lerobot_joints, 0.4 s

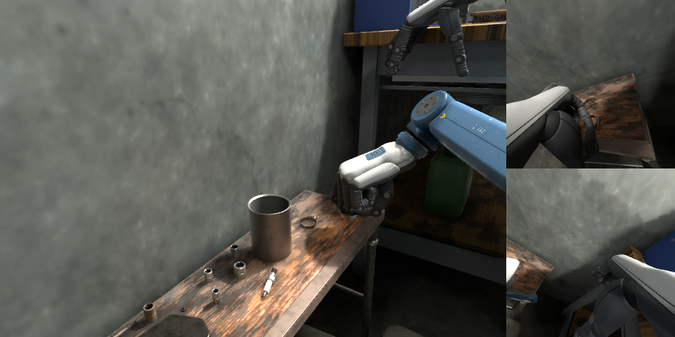R joints 78 55 -90 121 -136 73 -106, 694 -215 807, 0 0 -100, 100 0 0, 136, tips 21 -15 175, 30 148 177, 6 149 178, -18 150 173, -40 147 146. L joints 27 10 -53 85 -15 -89 85, 722 52 504, 7 4 -100, -81 -59 -8, 0, tips 24 -57 154, 28 -74 156, 9 -61 92, -14 -58 82, -30 -58 74. Torso joints 257. Camera 419 692 909, 65 -66 -37, -73 -68 -7
{"right_j1.pos": 78.4, "right_j2.pos": 54.8, "right_j3.pos": -89.6, "right_j4.pos": 121.1, "right_j5.pos": -136.0, "right_j6.pos": 72.7, "right_j7.pos": -106.4, "right_grip.pos": 100, "right_thumb_x.pos": 21.2, "right_thumb_y.pos": -15.5, "right_thumb_z.pos": 175.3, "right_index_x.pos": 29.9, "right_index_y.pos": 148.4, "right_index_z.pos": 177.0, "right_middle_x.pos": 5.6, "right_middle_y.pos": 149.1, "right_middle_z.pos": 178.0, "right_ring_x.pos": -17.8, "right_ring_y.pos": 149.7, "right_ring_z.pos": 172.7, "right_little_x.pos": -39.9, "right_little_y.pos": 147.0, "right_little_z.pos": 145.9, "left_j1.pos": 26.6, "left_j2.pos": 10.2, "left_j3.pos": -52.8, "left_j4.pos": 84.5, "left_j5.pos": -14.6, "left_j6.pos": -89.2, "left_j7.pos": 85.1, "left_grip.pos": 0, "left_thumb_x.pos": 24.4, "left_thumb_y.pos": -57.2, "left_thumb_z.pos": 153.8, "left_index_x.pos": 27.5, "left_index_y.pos": -74.3, "left_index_z.pos": 156.4, "left_middle_x.pos": 9.4, "left_middle_y.pos": -61.2, "left_middle_z.pos": 92.3, "left_ring_x.pos": -14.2, "left_ring_y.pos": -57.9, "left_ring_z.pos": 82.1, "left_little_x.pos": -30.5, "left_little_y.pos": -58.2, "left_little_z.pos": 74.3, "t1.pos": 256.6}

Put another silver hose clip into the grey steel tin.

{"right_j1.pos": 78.4, "right_j2.pos": 54.8, "right_j3.pos": -89.6, "right_j4.pos": 121.1, "right_j5.pos": -136.0, "right_j6.pos": 72.7, "right_j7.pos": -106.3, "right_grip.pos": 100, "right_thumb_x.pos": 21.2, "right_thumb_y.pos": -15.5, "right_thumb_z.pos": 175.3, "right_index_x.pos": 29.9, "right_index_y.pos": 148.4, "right_index_z.pos": 177.0, "right_middle_x.pos": 5.6, "right_middle_y.pos": 149.1, "right_middle_z.pos": 178.0, "right_ring_x.pos": -17.8, "right_ring_y.pos": 149.7, "right_ring_z.pos": 172.7, "right_little_x.pos": -39.9, "right_little_y.pos": 147.0, "right_little_z.pos": 145.9, "left_j1.pos": 29.3, "left_j2.pos": 13.3, "left_j3.pos": -45.4, "left_j4.pos": 91.5, "left_j5.pos": -4.7, "left_j6.pos": -95.6, "left_j7.pos": 76.1, "left_grip.pos": 0, "left_thumb_x.pos": 26.2, "left_thumb_y.pos": -65.4, "left_thumb_z.pos": 149.3, "left_index_x.pos": 28.6, "left_index_y.pos": -65.8, "left_index_z.pos": 152.0, "left_middle_x.pos": 9.3, "left_middle_y.pos": -64.4, "left_middle_z.pos": 88.6, "left_ring_x.pos": -14.2, "left_ring_y.pos": -59.9, "left_ring_z.pos": 80.1, "left_little_x.pos": -30.3, "left_little_y.pos": -58.9, "left_little_z.pos": 72.3, "t1.pos": 256.7}
